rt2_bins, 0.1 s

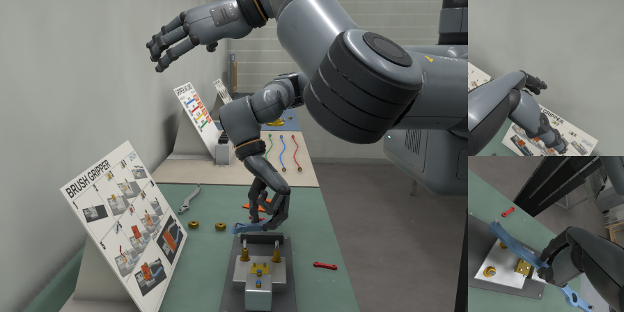R 391 -44 149, 27 15 -95, -92 34 -21, 10, tips 16 34 123, 25 60 125, 6 60 124, -13 42 57. L 540 2 500, 48 -68 -55, -80 -60 4, 96, tips 17 13 122, 29 -106 123, 6 -107 125, -18 -107 121. Base. Camera 444 855 505, 1 -97 -23, -100 -1 0

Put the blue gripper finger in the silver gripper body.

0 124 115 128 122 130 139 255 128 128 128 128 128 128 128 128 128 128 128 128 128 128 128 128 128 128 0 128 128 128 128 128 128 128 128 128 128 128 128 128 128 128
